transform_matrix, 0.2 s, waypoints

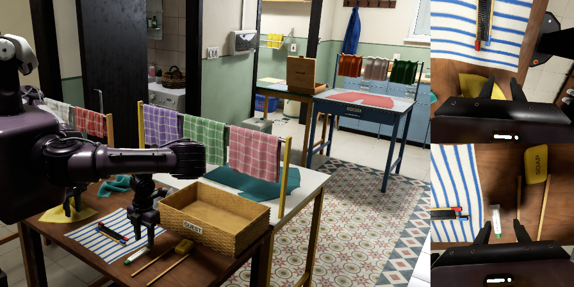R 349 -189 71, 0 0 -100, 6 -100 0, 49. L 291 140 83, 0 0 -100, -100 -8 0, 35. Base. Camera -409 -1050 839, 75 56 -34, 61 -79 3
right matrix: 0.998 0.061 0.003 0.349 0.061 -0.998 0.001 -0.189 0.003 -0.001 -1.000 0.071; gripper: 0.049
left matrix: 0.081 -0.997 0.003 0.291 -0.997 -0.081 0.002 0.140 -0.002 -0.004 -1.000 0.083; gripper: 0.035
base: 0.000 0.000 0.000

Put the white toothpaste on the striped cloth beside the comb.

right matrix: 0.998 0.061 0.002 0.340 0.061 -0.998 0.001 -0.180 0.002 -0.001 -1.000 0.061; gripper: 0.046
left matrix: 0.081 -0.997 0.005 0.291 -0.997 -0.081 0.003 0.140 -0.002 -0.005 -1.000 0.083
